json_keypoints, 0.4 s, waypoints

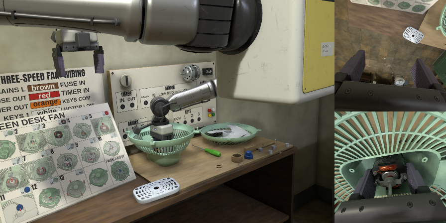R 550 -44 60, -1 0 -100, 100 -8 -1, 62. L 415 306 402, 0 0 -100, 0 -100 0, 94. Base. Camera -314 591 431, 77 -60 -20, -62 -78 -6
{"right": {"points": [550.6, -43.5, 180.1, 509.1, -40.2, 60.3, 590.7, -47.1, 59.9]}, "left": {"points": [415.4, 305.9, 522.2, 415.3, 249.0, 402.2, 415.2, 363.0, 402.2]}, "base": [0.0, 0.0, 0.000]}

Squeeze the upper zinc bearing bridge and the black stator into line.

{"right": {"points": [550.6, -43.7, 180.1, 501.9, -39.7, 60.2, 598.5, -47.8, 59.9]}, "left": {"points": [415.7, 305.9, 522.4, 415.7, 248.9, 402.4, 415.6, 362.9, 402.4]}}
